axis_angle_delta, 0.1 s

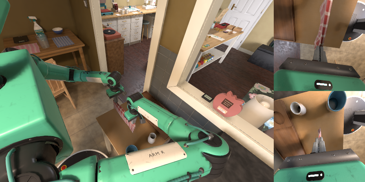R 469 -50 162, 0 0 -100, -100 -1 0, 2. L 465 161 161, 1 -2 -100, -100 0 -1, 2. Base. Camera 198 -358 855, 46 53 -71, 80 -60 8

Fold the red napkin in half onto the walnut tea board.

right position: 0.0 -0.2 0.0; rotation: -0.99 0.00 -0.14 0.3; gripper: 0.0
left position: 0.0 0.1 0.0; rotation: 0.98 0.19 0.06 0.4; gripper: 0.4
base: 0.0 0.0 0.0
